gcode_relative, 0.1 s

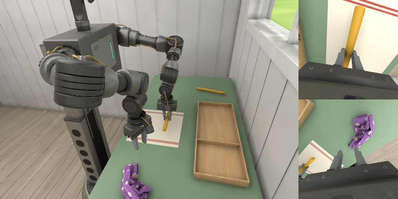R 383 -296 194, -1 0 -100, -46 -89 0, 36. L 433 54 63, 0 1 -100, -100 0 0, 22. Base. Camera 599 -807 746, -26 81 -53, 96 26 -7

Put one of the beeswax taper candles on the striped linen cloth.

T1 G91 G1 X0.1 Y-1.0 Z-0.3 A-0.1 B0.1 C-0.4 S36.0
T2 G91 G1 X-0.2 Y-1.2 Z-11.0 A0.0 B0.0 C0.0 S15.9
